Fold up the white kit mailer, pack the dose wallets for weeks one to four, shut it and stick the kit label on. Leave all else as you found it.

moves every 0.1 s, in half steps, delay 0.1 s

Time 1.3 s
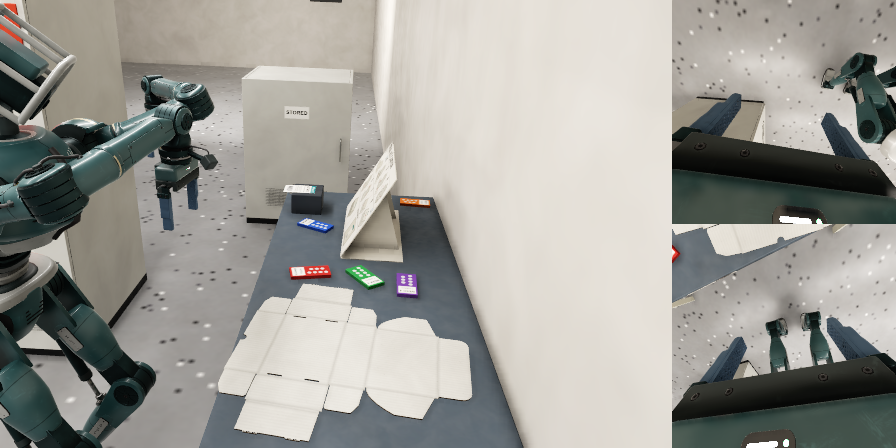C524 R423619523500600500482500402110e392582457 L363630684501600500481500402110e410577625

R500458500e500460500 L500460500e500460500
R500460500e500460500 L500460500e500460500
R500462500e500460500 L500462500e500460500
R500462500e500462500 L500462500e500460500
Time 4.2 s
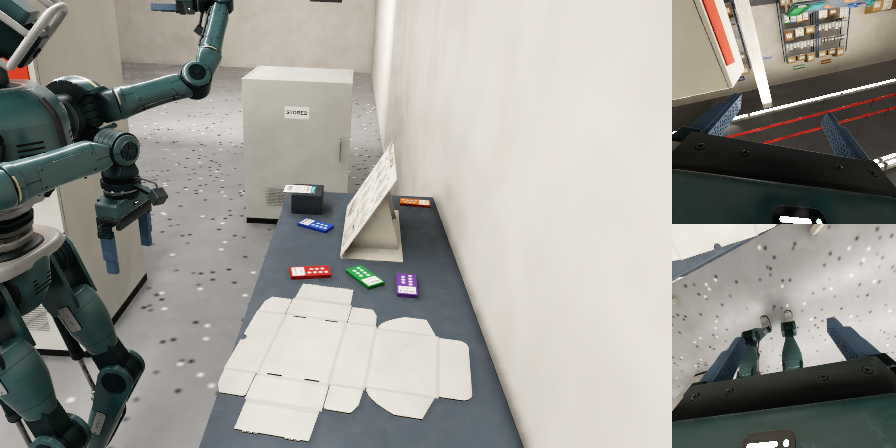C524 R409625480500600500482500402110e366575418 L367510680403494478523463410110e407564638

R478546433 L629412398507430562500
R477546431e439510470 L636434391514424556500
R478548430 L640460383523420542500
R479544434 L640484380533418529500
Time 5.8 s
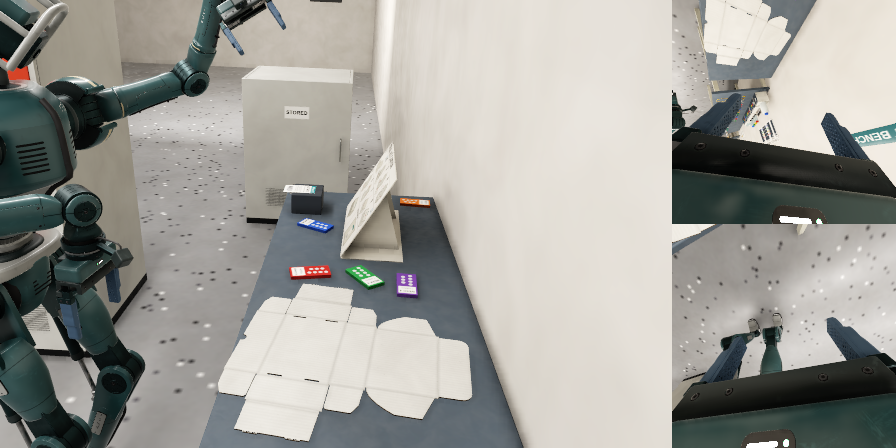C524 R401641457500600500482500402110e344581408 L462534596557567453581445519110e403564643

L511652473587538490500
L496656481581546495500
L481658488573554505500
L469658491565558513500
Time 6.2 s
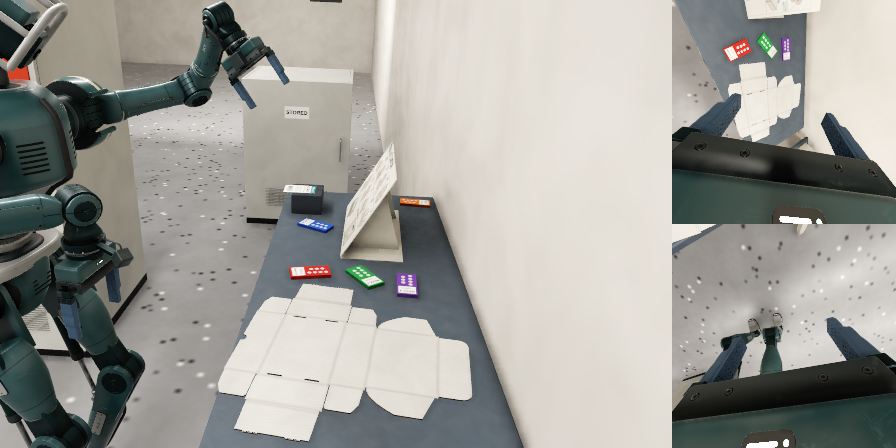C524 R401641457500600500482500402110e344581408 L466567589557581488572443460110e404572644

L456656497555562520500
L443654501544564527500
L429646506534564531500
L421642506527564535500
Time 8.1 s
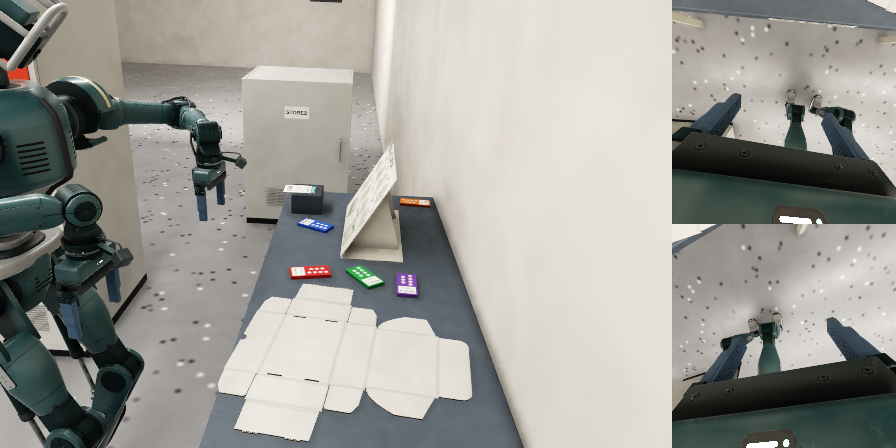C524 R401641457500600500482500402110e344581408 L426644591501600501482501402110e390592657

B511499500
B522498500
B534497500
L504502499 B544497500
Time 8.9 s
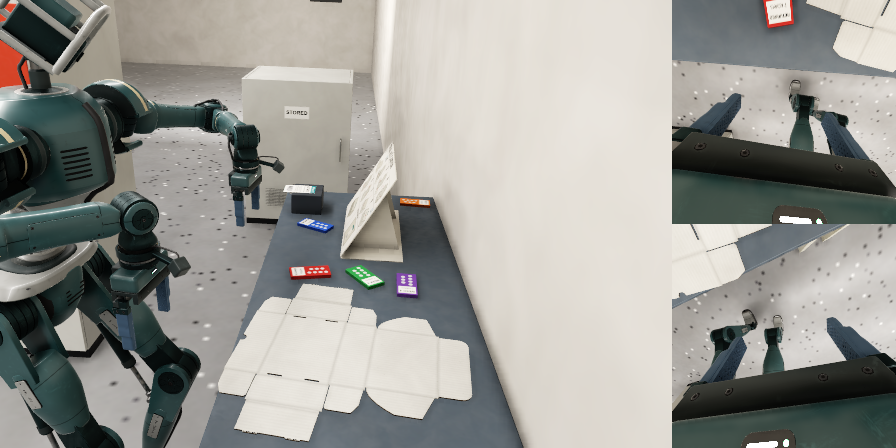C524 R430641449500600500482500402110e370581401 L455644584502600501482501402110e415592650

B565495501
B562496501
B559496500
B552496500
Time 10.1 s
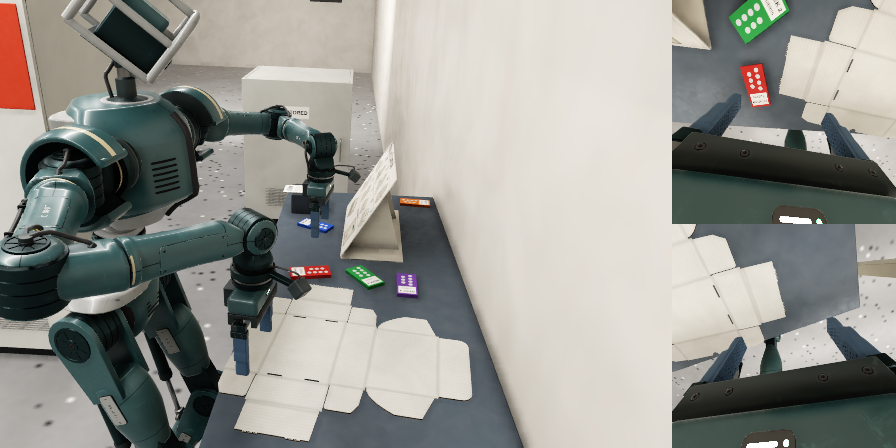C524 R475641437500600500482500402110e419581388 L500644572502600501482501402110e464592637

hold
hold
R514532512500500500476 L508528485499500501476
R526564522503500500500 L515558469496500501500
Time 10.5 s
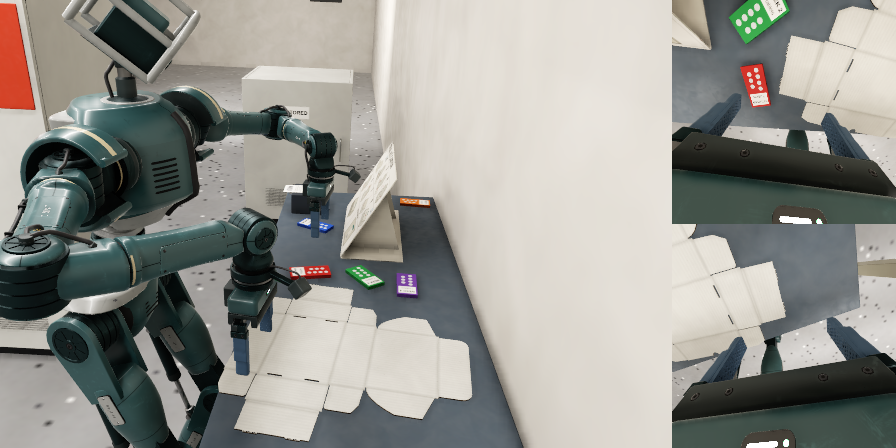C524 R476642437501600500482500402110e419581388 L501644572502600501483501402109e464592637

R532580528 L518572464496500501500
R532578528504500499500 L517570465496500501500
R532576528 L517568465496500501500
R529572525 L518564467496500501500
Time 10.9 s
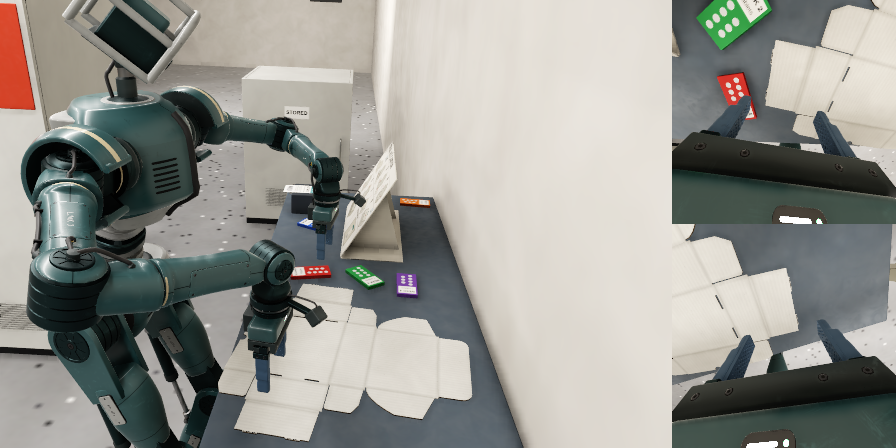C524 R483658443500600503482503402086e427587392 L505659564500600498483498402086e468599632

R518546516501498499500 L511540479
L502514493
hold
hold
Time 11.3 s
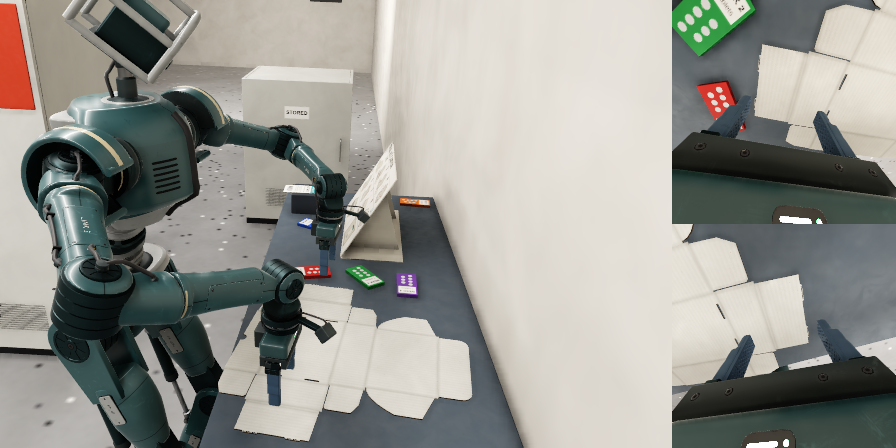C524 R486666446501600504483504402086e433592395 L506666561499600496482496402086e471603628

hold
hold
R500500500
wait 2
R496538501 L498538507499500501500
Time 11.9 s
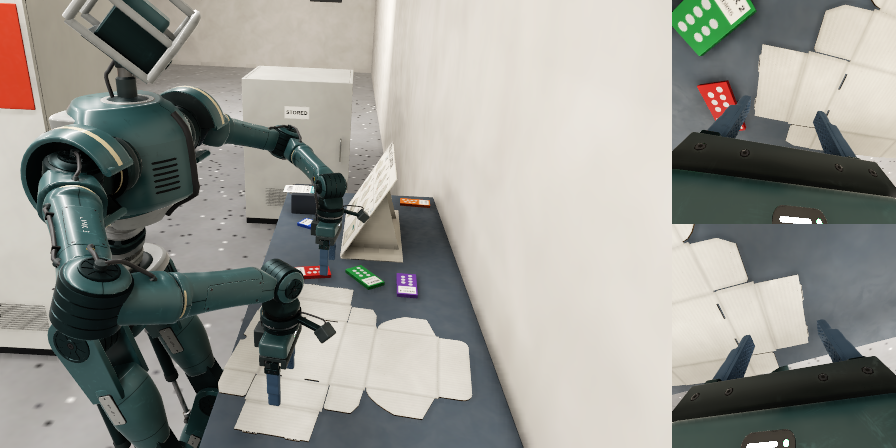C524 R486666446501600504483504402086e432592395 L506666561500600496482496402086e471603628

R492576500 L497578514
R489594500503502500500e508530512 L497596517
R490588501e509528513 L498588513497500500500
R494564503e505528511 L497564506
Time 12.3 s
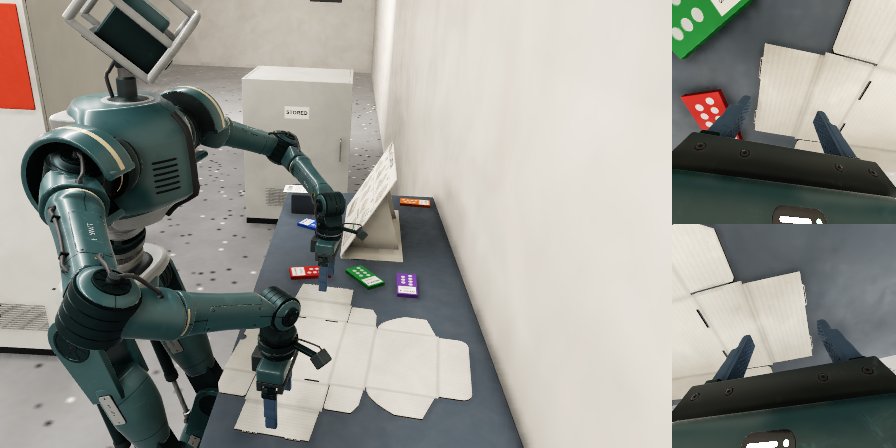C524 R484682446500600505482505402086e433596396 L506682564499600496482496402086e469608628

R498538504 L497540500
R501518504 L499518496
R501508504 L500510494
R502508511 L498510486
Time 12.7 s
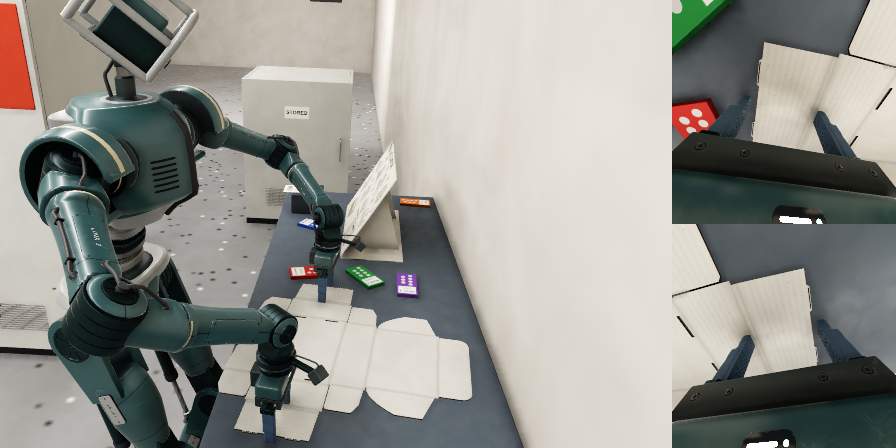C524 R484688447501600505482505402086e435600398 L506688564500600496483496402087e468611626

R502506520500500500500 L496508479500502500500
R504502519493500501500 L496504479506502500500
R501496510484498504500 L498496489513500499500
R501490507 L498490489
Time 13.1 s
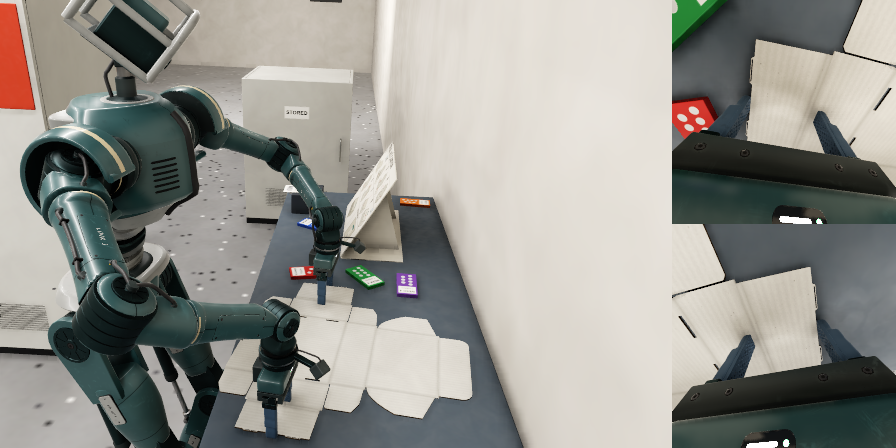C524 R484688449501600501482502402086e437601400 L506688562500600500482500402087e470612624

R501482510 L498484486
R501474513507500499500 L498474486493502501500
R502470514511500498500 L496468484487502501500
R502478514510500499500 L498478486
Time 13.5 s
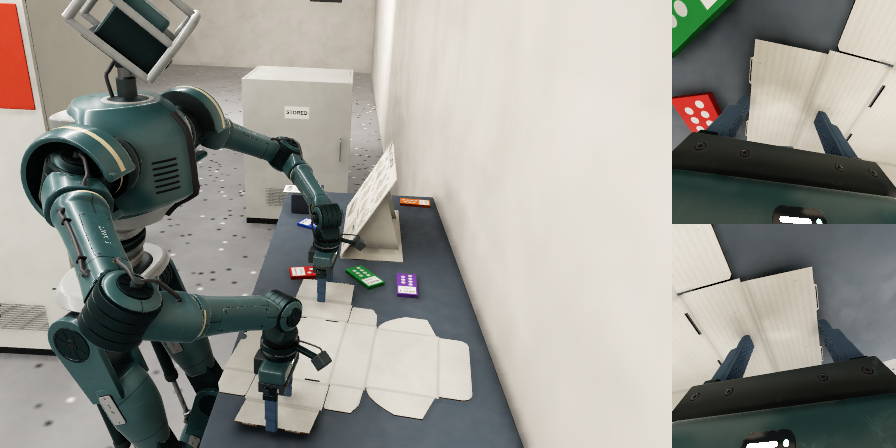C524 R484685449499600497482497402088e438600400 L506685562500600504482504402088e471611623

R502490511 L498492489493500501500
L499498490
hold
R501496510504500499500 L498496489
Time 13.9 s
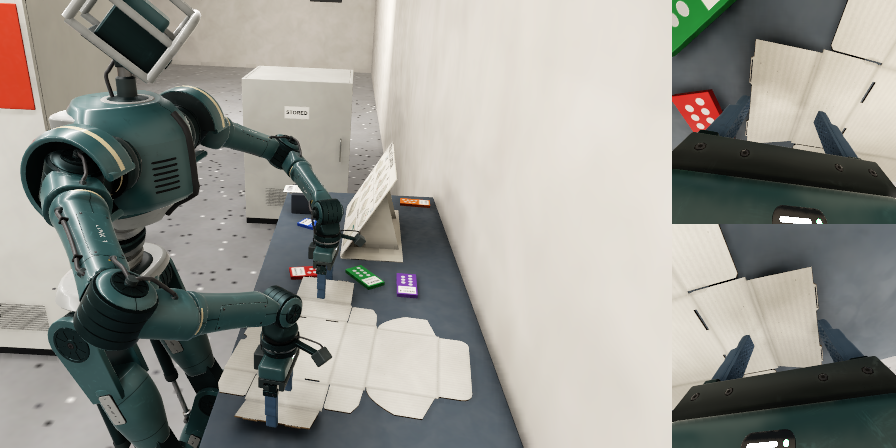C524 R485682450499600500482500402088e437599399 L505683561500600500483500402088e470610625

R502486514509500497500 L498486486493502501500
R504476519511498498500 L496476481489502502500
R505474523 L495474477
R505480523 L497480476
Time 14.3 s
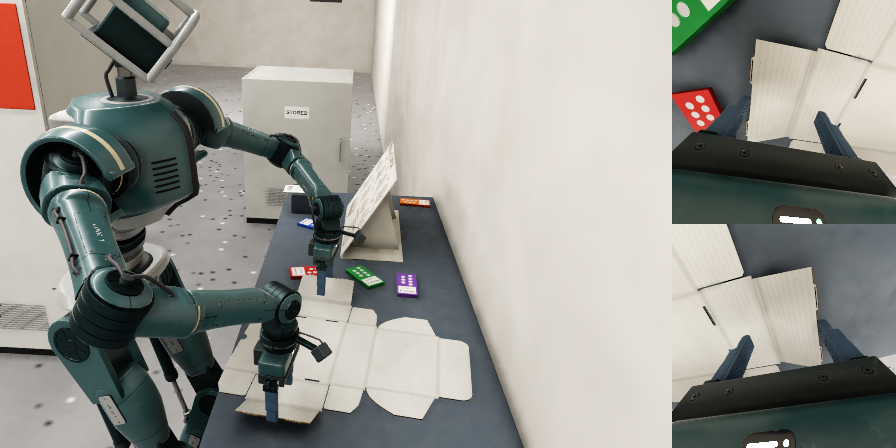C524 R485679451500600503482503402088e437598398 L505680560499600497482497402088e470609625

R501496513504500499500 L498496486
R500514500 L500514497
R497528494 L501528504
R497530491 L500530506
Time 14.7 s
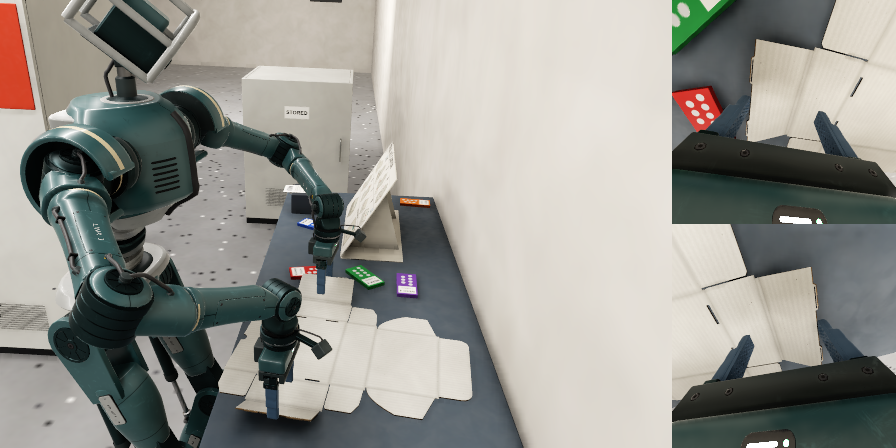C524 R485679451501600503482503402088e437598398 L505679559499600497482497402088e470609625

R498522483 L501522516
R498506477504500499472 L505506523496500501472
R513468491 L515468505
R536438518 L529438470
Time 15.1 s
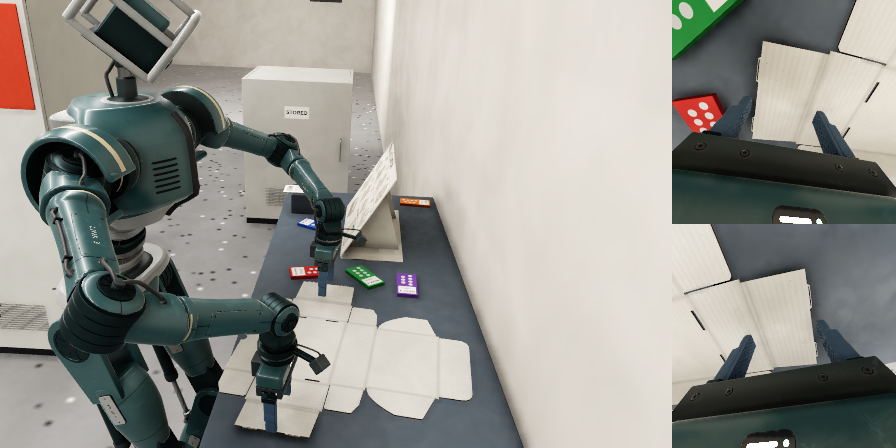C524 R484683447501600505482505402084e434599397 L506683563499600495482495402084e468609627

R571448543 L552448435
R597476554 L575476419
R614494549 L592496417
R614498533e578502575 L596502429
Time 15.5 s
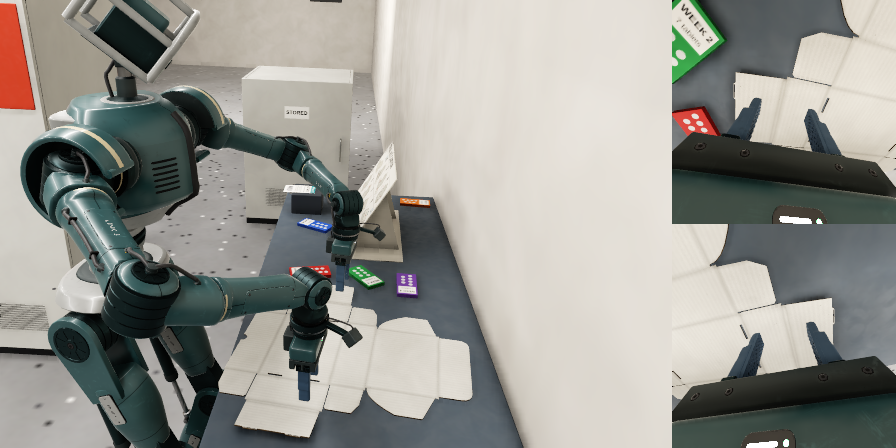C524 R501674456501600505482505402060e444597404 L519674549498600495482494402060e477609617

R572500518 L562502458
hold
L503498500500500497500
hold
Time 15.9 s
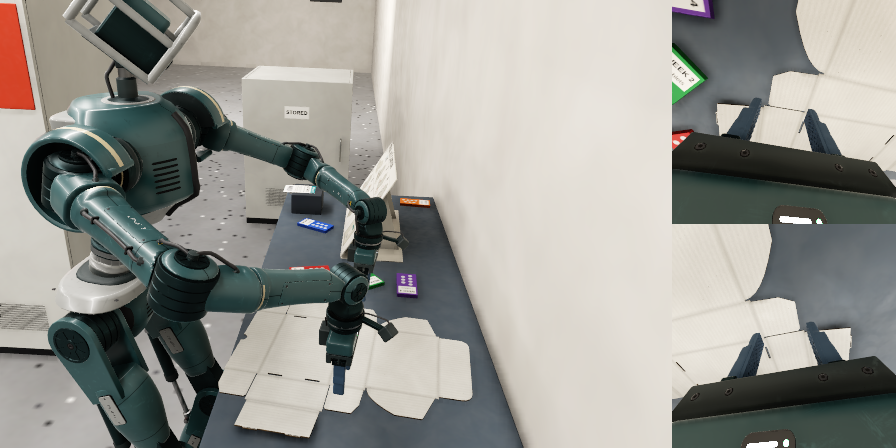C524 R514674459501600505482505402060e455598414 L529674542498600495482495402060e484610603

hold
hold
L499502501
R501502499
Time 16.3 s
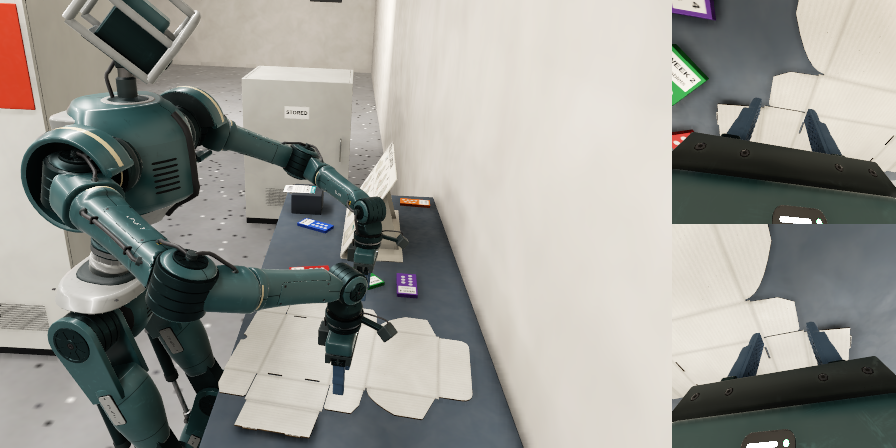C524 R513674459501600505482505402060e455597414 L529674542499600495482495402060e484610603

R501502499
hold
hold
R499546501503500500500 L500548497497500500500
R498588504 L502592493496500501500
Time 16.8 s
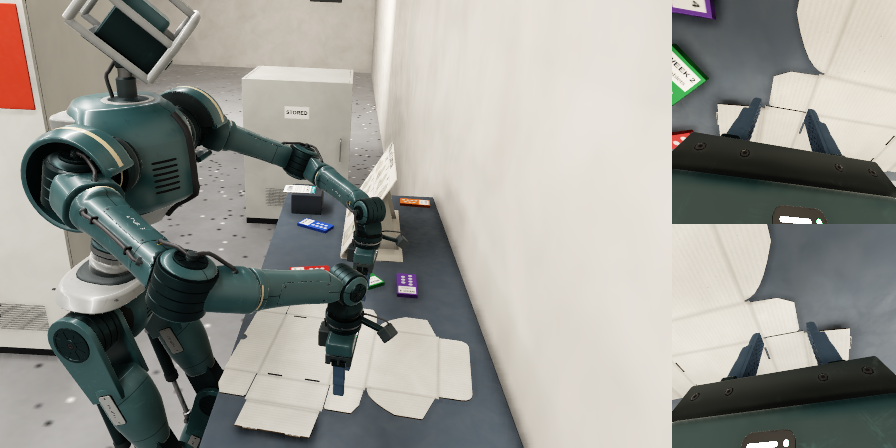C524 R514674459501600505482505402060e455598414 L529674542499600495482495402060e484610604

R500582506503500500500 L500584494
R501544504 L500544494
R498518504 L499518496
R501508504 L497514494
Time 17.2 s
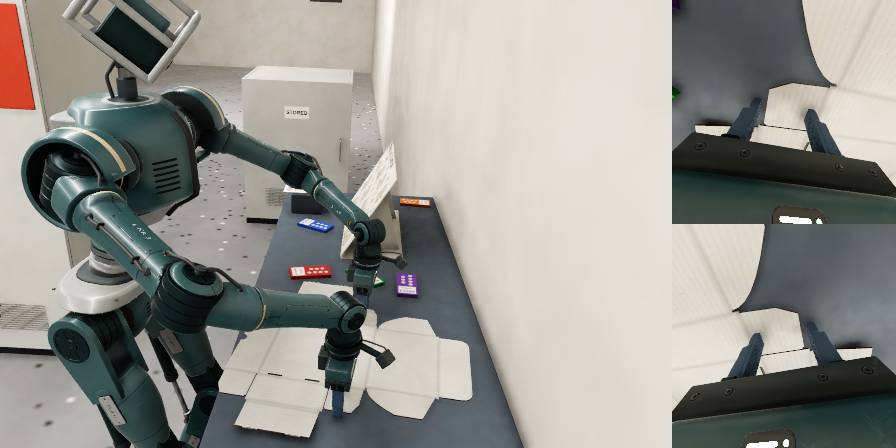C524 R514688460501600507482507402060e455605418 L530688541499600493482493402060e483615600

R502508511 L496514487
R504506519 L494512479
R504502521 L494508479
R502496514 L495502480
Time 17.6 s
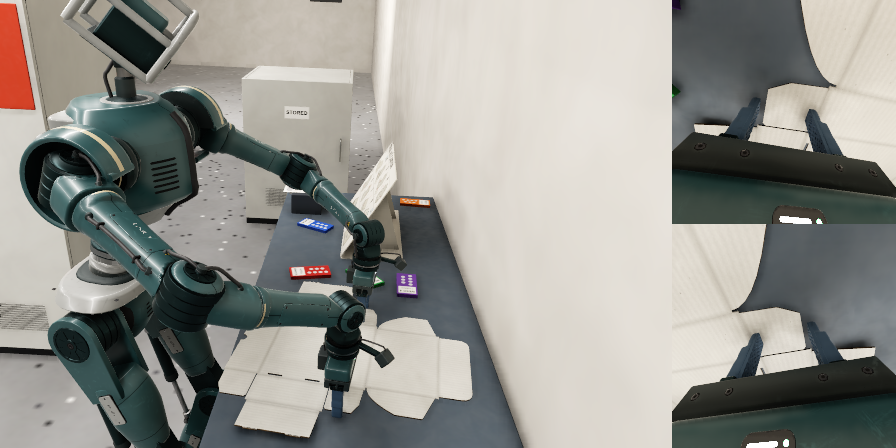C524 R514689460501600506481506402061e456605419 L530688541499600496483496402062e483615598

R501490507 L495496486
R503482506 L495488486
R502474511 L496478487
R502472514 L496472487
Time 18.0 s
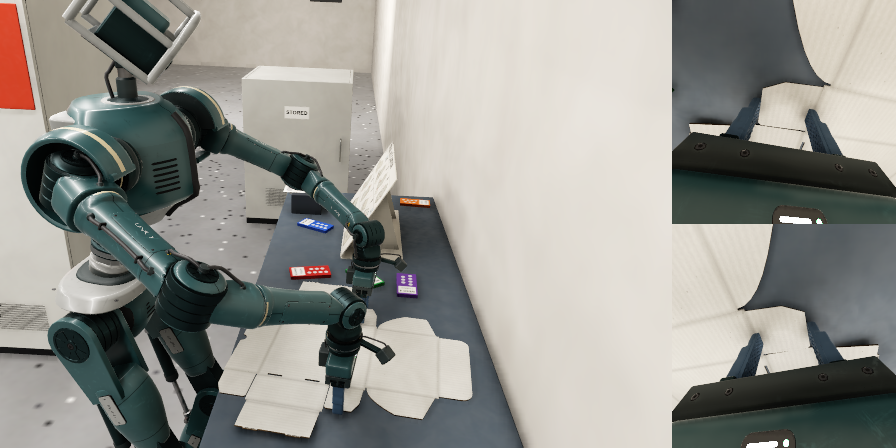C524 R514687461501600506482506402061e456604419 L529688539499600495483495402062e484615598

R502480514 L496480487
L498492489
hold
hold
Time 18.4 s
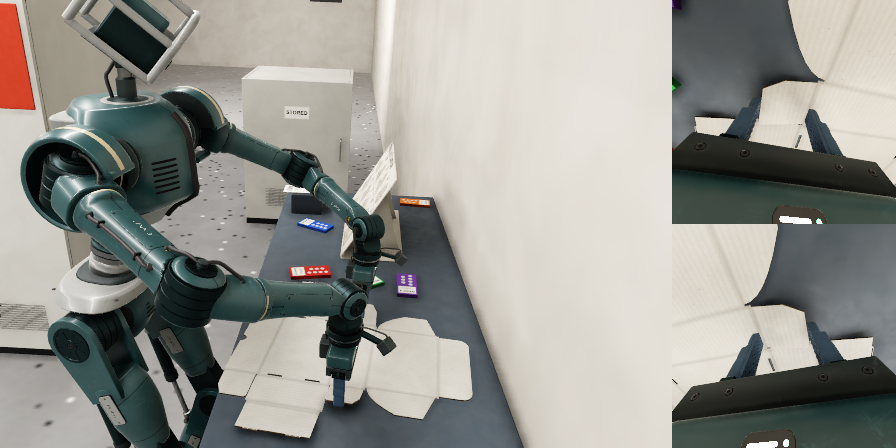C524 R514683462501600506482506402062e457603418 L529684538499600495483495402062e484614599

R501486516 L496486484
R502478520 L496478481
R502492514 L498492486
R500516503 L499514496
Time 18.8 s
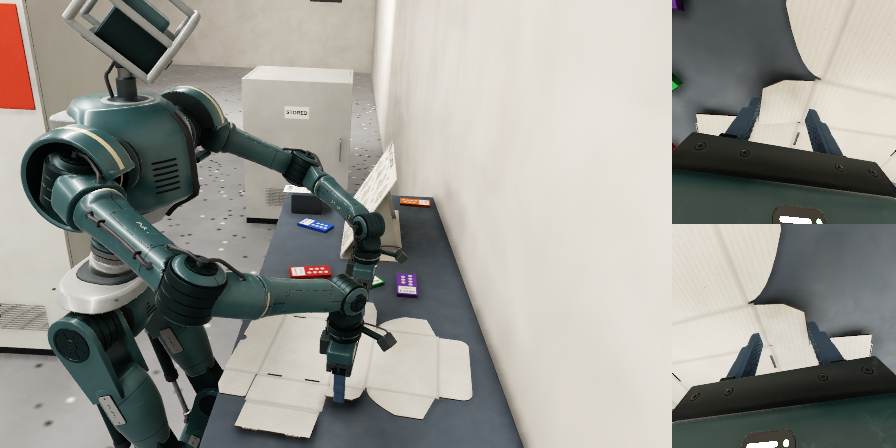C524 R514681463501600505482506402062e457602418 L529682538499600495483495402062e485613599

R496526487 L501524510
R496522479 L502522520
R496522481 L501522518
R499524493 L501524507
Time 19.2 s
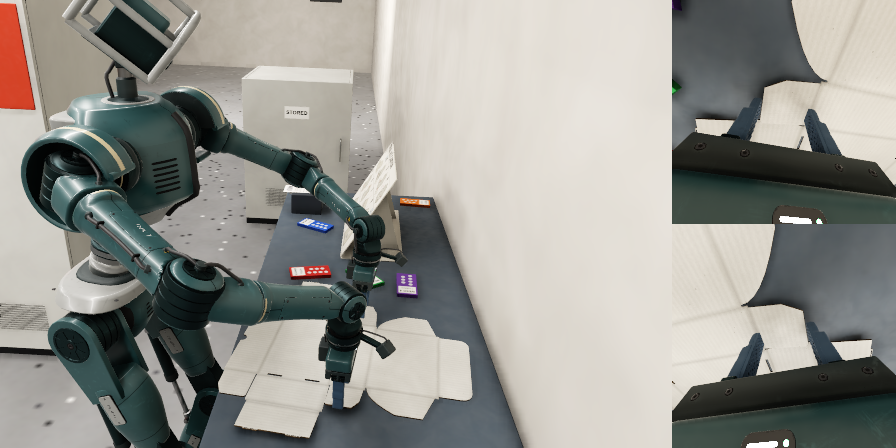C524 R514685461501600507482507402060e456603417 L529685540499600494482493402060e484614600

R501518510 L497516491
R504502519 L496502481
R502484517 L495488480
R504468513 L498470486
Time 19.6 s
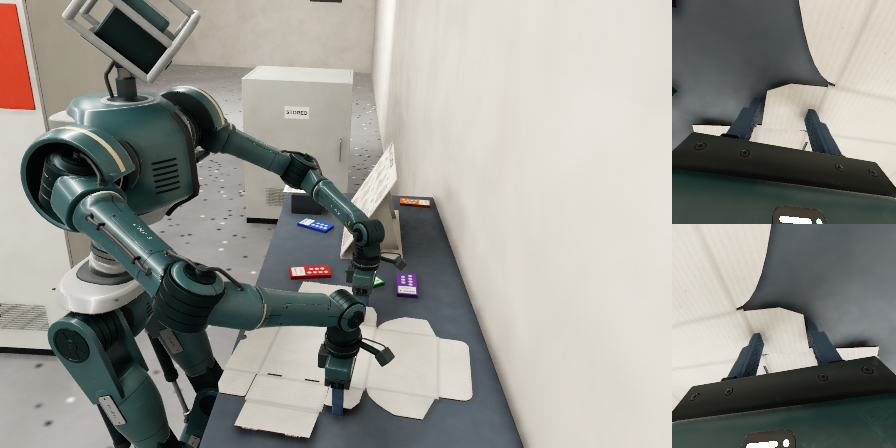C524 R514688462501600507482507402060e456605418 L529688539499600494482493402060e483615599

R505460523497500500500 L495460477500502500500
R506460533497500500497 L495460466501500499497
R508464547 L492464453
R508470558504498499490 L488468440497502500489
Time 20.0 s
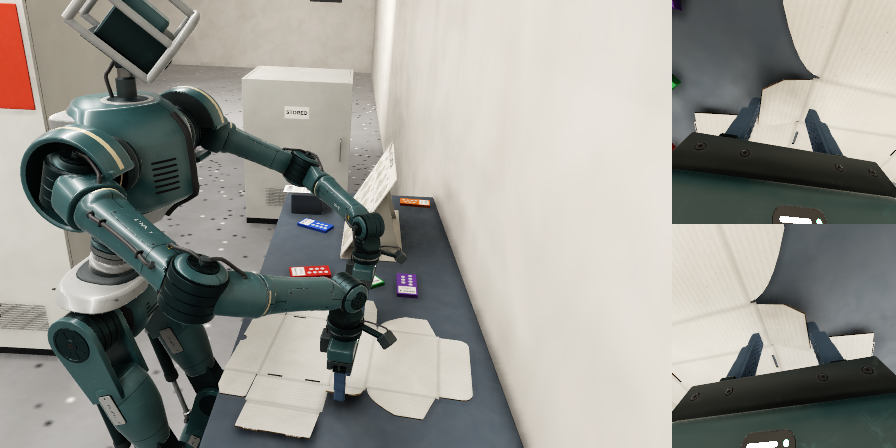C524 R515680464501600504481504402060e458601419 L529681537499600496483496402061e485613598

R510480557506500500500 L489478442494502503500
R510488554510500499488 L489488444489502502487
R510498548517500498500 L492498450483500502500
R507508543523500495487 L493508457476500503487
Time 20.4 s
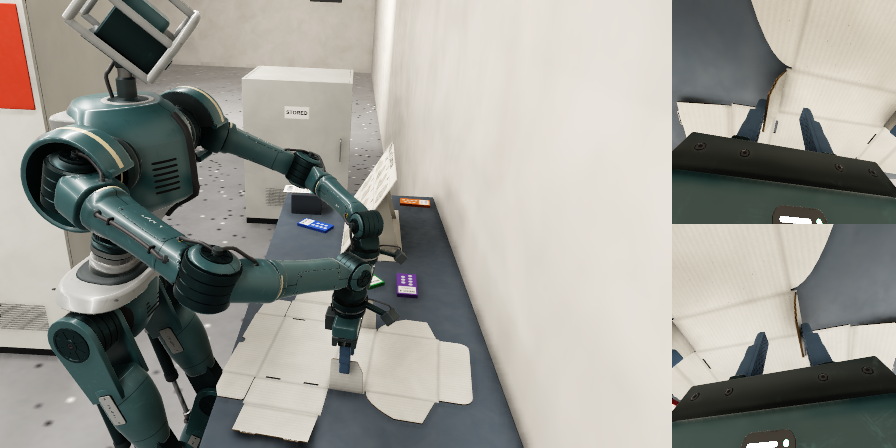C524 R517676476501600508482508402042e462601424 L527676524498600492482492402041e487612591

R507520537527500494500 L494520464472500505500
R505534531528500495496 L494532470472500505497
R503544524526500495500 L495542474474498505500
R502546517523500495500 L496548481477498505500
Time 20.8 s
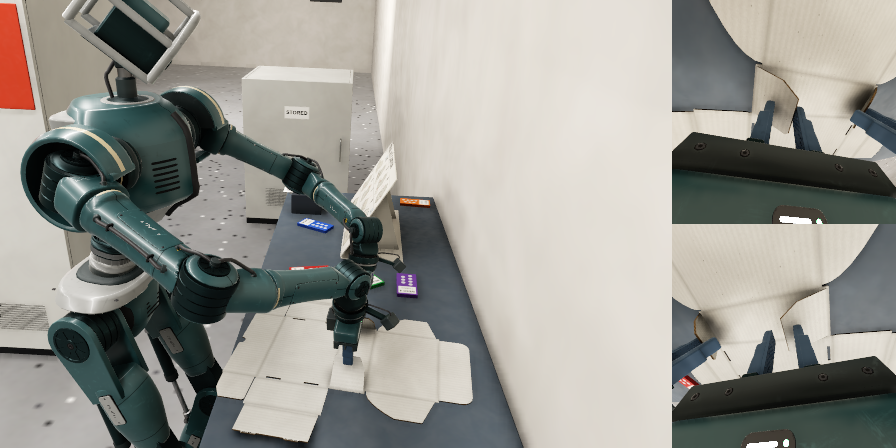C524 R518679485505596526483527405026e460606425 L525680516495596473482473405027e485617591

R503530509514500498500 L497540494487500504500
R501508501503500500508 L500522506499500501505
R499480487484500504500 L504480516517500498500
R495452472467500506524 L507454534534500495522
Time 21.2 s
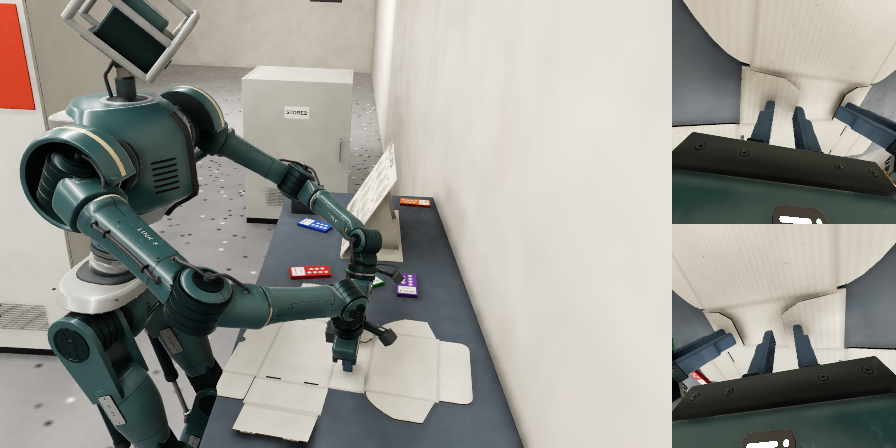C524 R518684487507593536483537408026e457611425 L524685513494593463483463409028e482620591

R494448456462500506500 L510448546537502493500
R492460450464500506510 L508460553536502494509
R493452454474500505500 L507454546527500497500
R488440464484500504507 L502442537516500496508
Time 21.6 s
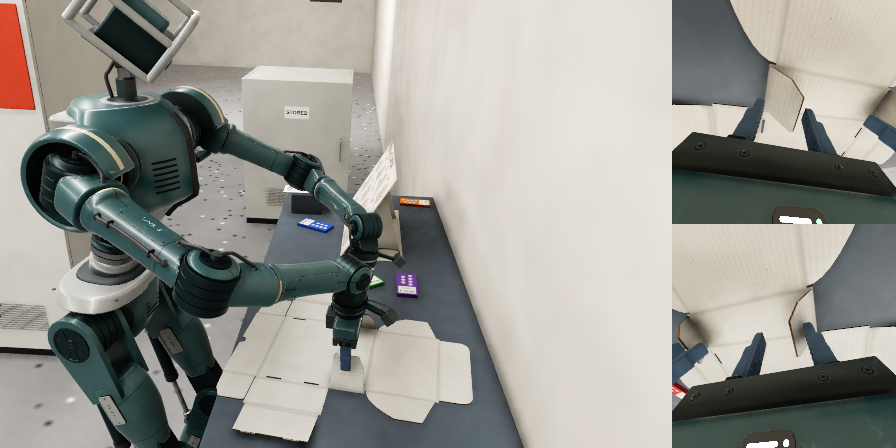C524 R517676479502599512482512402053e461602424 L526676522498599488482487402052e487612592

R456454462 L473456550507500499500
R421482456 L441482569
R402500457 L421498574
R396506468 L412504567
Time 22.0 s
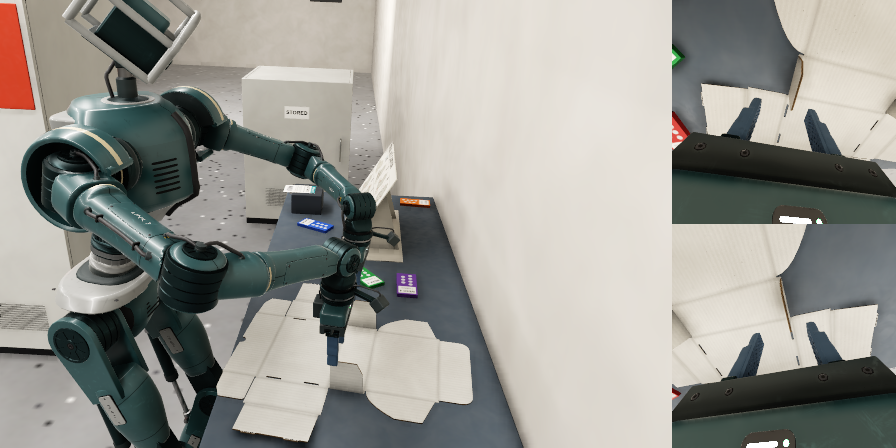C524 R510667471501600505482505402060e456596415 L523668531499600495482495402060e486608602

R393516482 L404514552
R393524497 L400524539
R392528505e458508470 L397528531
R395530508e464508476 L397528528
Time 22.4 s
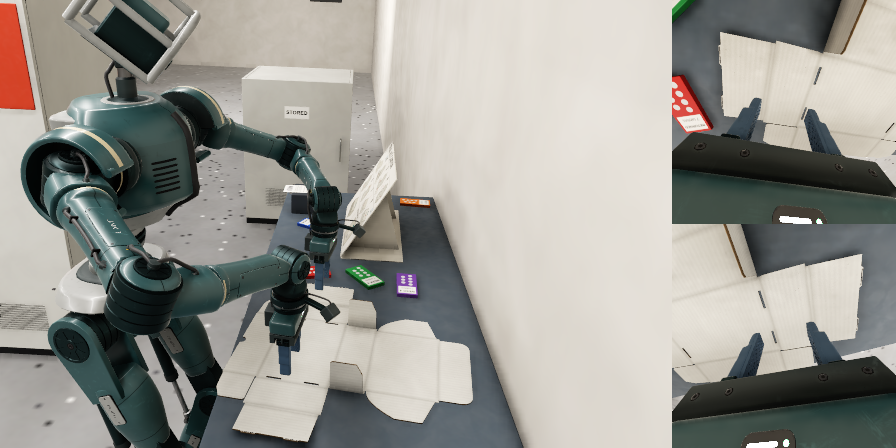C524 R485669466501600505482505402060e444596403 L501670545500600495482495402060e477608618

R394530509 L396528529
R401528508 L403526525
R436516505 L440516515
L480506505
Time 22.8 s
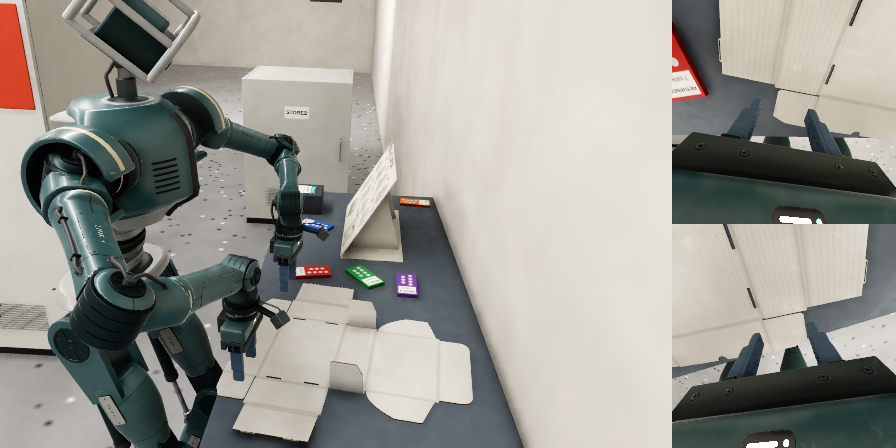C524 R463675468501600506482506402060e436599398 L479676551499600495482495402060e468610627

hold
L500500500
R500500500
hold
